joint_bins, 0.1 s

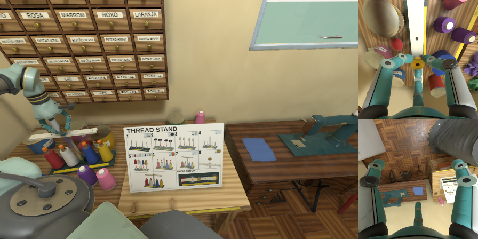R joints 154 56 -113 102 -111 150 76, 336 -337 1405, 0 0 -100, 0 100 0, 142, tips 0 -82 147, 71 41 147, -71 41 147. L joints 59 110 -74 81 -106 95 -165, 185 724 1087, -1 -2 -100, -30 -95 2, 24, tips 0 19 147, 17 -10 146, -18 -11 147. Torso joints 491. Base. Camera 93 50 1536, 63 43 -65, 57 -82 0

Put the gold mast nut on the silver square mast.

128 128 128 128 128 128 128 255 128 128 128 128 128 128 128 128 128 128 128 128 128 128 128 128 50 128 129 128 129 128 128 127 128 128 128 128 128 128
